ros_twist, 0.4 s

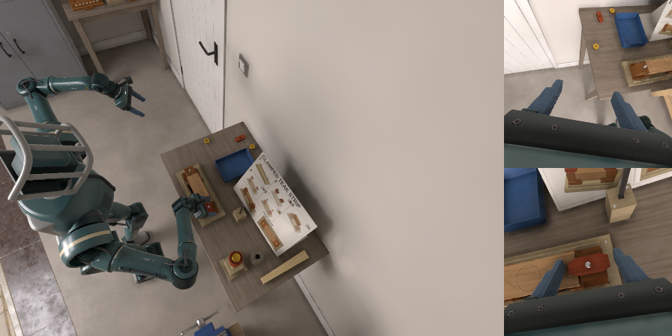R 491 -171 893, 59 0 -81, -1 -100 -1, 80. L 401 354 1099, 57 -22 -79, -38 -93 -1, 81. Base. Camera 330 -601 2189, 31 35 -88, 86 -49 10

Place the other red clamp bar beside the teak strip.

right_twist: {linear: {x: -0.001, y: 0.000, z: 0.012}, angular: {x: 0.00, y: 0.00, z: 0.00}}
right_gripper: {position: 0.082}
left_twist: {linear: {x: 0.000, y: 0.000, z: 0.000}, angular: {x: 0.00, y: 0.00, z: 0.00}}
left_gripper: {position: 0.081}
cmd_vel: {linear: {x: 0.000, y: 0.000}, angular: {z: 0.000}}
